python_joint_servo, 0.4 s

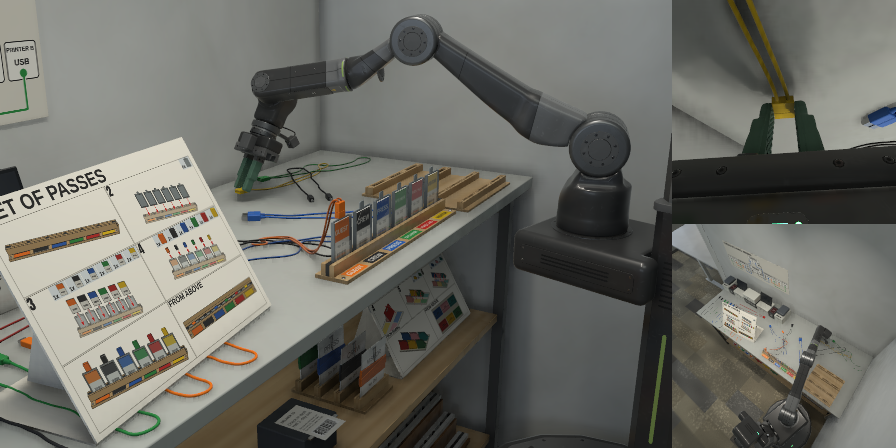R joints -29 69 31 28 67 111, 722 416 936, 0 50 -87, -100 0 0, 20. Torso joints 493. Base. Camera -723 1481 1413, 69 -65 -31, -69 -73 0
arm.servo_j([-0.511, 1.205, 0.541, 0.491, 1.170, 1.938])
arm.gripper.move(0.020)
torso.move(0.493)
base.move(0.000, 0.000, 0.000)

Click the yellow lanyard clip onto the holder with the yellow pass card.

arm.servo_j([-0.617, 1.231, 0.458, 0.457, 1.170, 2.068])
arm.gripper.move(0.000)
